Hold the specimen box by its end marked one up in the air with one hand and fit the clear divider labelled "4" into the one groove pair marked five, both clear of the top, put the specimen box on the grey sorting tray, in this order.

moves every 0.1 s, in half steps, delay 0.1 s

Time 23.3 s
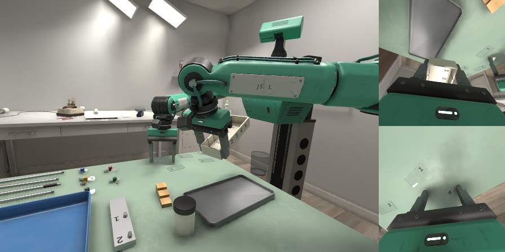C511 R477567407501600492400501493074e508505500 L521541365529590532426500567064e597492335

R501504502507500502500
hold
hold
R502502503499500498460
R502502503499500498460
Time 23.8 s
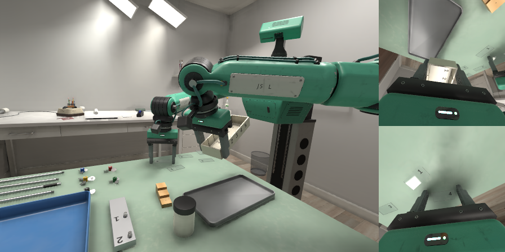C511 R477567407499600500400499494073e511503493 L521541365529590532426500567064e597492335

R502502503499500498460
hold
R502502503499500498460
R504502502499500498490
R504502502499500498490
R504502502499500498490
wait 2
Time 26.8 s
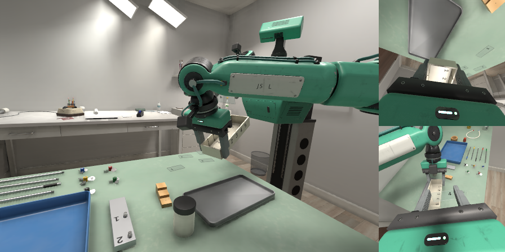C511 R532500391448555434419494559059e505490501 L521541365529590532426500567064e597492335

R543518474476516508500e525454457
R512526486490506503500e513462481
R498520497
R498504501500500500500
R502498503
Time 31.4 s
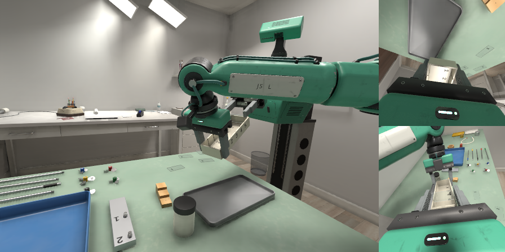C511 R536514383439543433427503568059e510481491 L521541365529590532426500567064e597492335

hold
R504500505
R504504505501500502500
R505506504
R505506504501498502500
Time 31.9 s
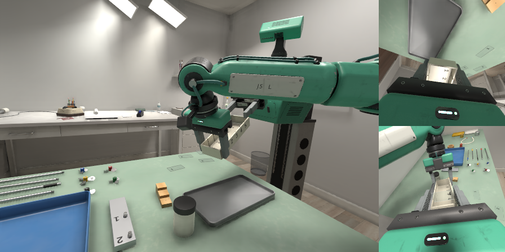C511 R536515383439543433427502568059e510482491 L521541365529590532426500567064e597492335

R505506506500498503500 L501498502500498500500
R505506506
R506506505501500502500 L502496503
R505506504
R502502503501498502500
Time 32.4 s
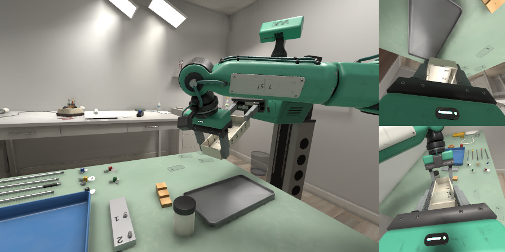C511 R537517384439542433426500567059e511482490 L521541365529590532426500567064e597492335

hold
hold
hold
R501498502500500500511
hold
hold
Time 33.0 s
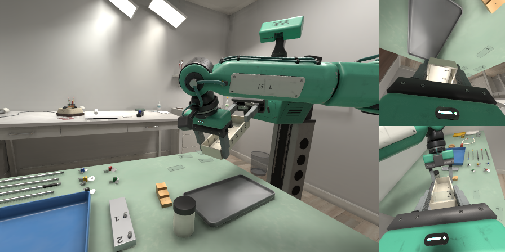C511 R537517384439542432425500567059e510482491 L521541365529590532426500567064e597492335

R502498503
hold
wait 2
R507484510500500500520
R515470517 L500498500498502501500
R524450530 L499502491495506506500
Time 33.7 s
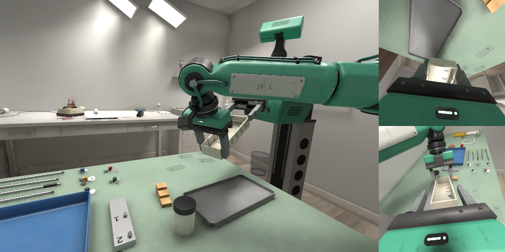C511 R538515385440542432425500567088e510482491 L521541365529590532425500567064e597492335

R534436540 L496506478489510513500
R539432546e499462506 L495512459483516520500
R540438545e504446502 L490518443476522528500
R533452535e507436502 L487530435472526530500
R523466525e505450504 L486540441472526530500
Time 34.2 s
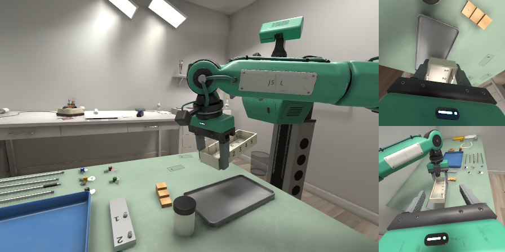C511 R547500395440542432425500567090e510472492 L518545354515598514436499577064e602492333

R511484515 L489556458479518523500
L493562478489510513500
R500498503 L499556491
L502540499498500501500
L502518503
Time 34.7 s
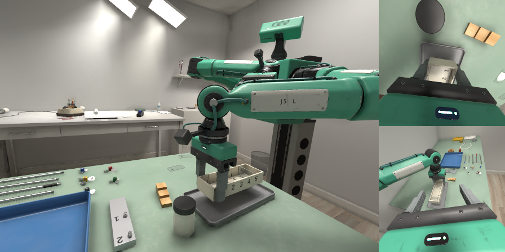C511 R549497397439542433426500567090e511465493 L516560346502600501446500584064e607495332

L502502503
hold
hold
L500510500
L497522500e492504503
L498522501
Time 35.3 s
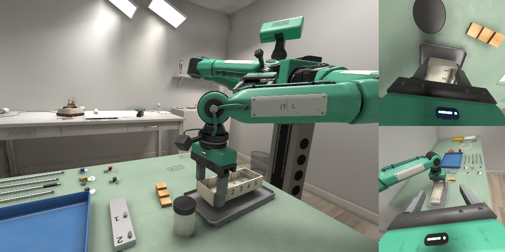C511 R549497397439542433426500567090e511465492 L516563346502600501446500584064e607497332

L501514502
L504508502
hold
hold
hold
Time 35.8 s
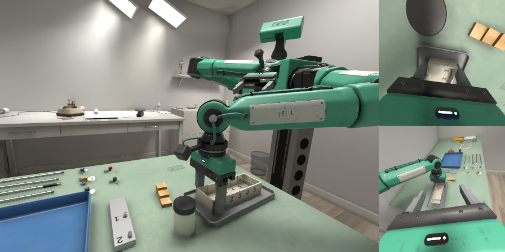C511 R549497397439542433426500567090e511465492 L516567346501600501446500584064e607497333

L501498502500500500500
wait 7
L501498502500500500514
hold
L501500502
hold
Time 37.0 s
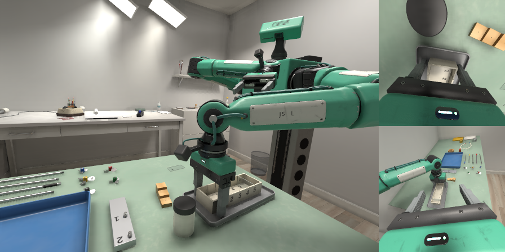C511 R549497397439542433426500567090e511465492 L516567345501600501446500584078e607497333

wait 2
L502494503
L502488503
L500476503
L500454503
L502432503
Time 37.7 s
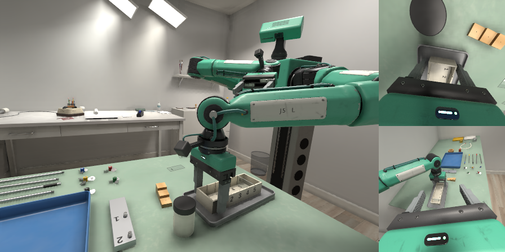C511 R549497397439542433426500567090e511465492 L516564346501600501446500584078e607497333

L502414503
L502404503
L501408502
L501420502e490472500
L502446503e493480500
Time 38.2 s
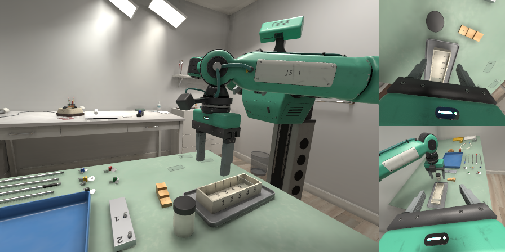C511 R549497397439542432426500567090e511465492 L516541345501600501446500584078e608490332

L502468503e496490501
L501486502
L500494503
hold
hold
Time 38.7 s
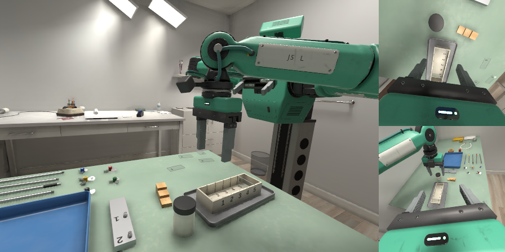C511 R549497397439542433426500567090e511465492 L516535346501600501446500584078e607487332

hold
hold
hold
hold
hold
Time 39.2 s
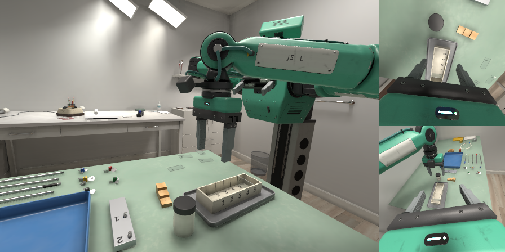C511 R549497397439542433426500567090e511465492 L516535346501600501446500584078e607487332

hold
hold
hold
hold
hold
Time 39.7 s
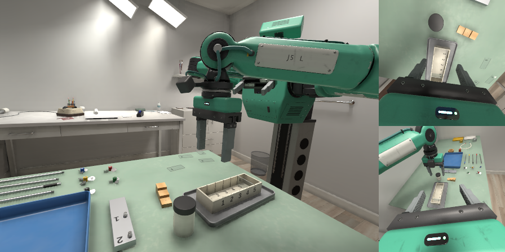C511 R549497397439542433426500567090e511465492 L516535346501600501446500584078e607487332

done
